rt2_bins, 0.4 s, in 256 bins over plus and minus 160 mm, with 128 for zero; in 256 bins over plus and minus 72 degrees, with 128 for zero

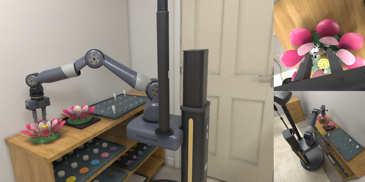R 582 384 99, 4 1 -100, -9 -100 -1, 35. Base. Camera -411 939 468, 52 -82 -22, -85 -53 -4

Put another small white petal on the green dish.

0 131 97 151 128 128 128 164 128 128 128
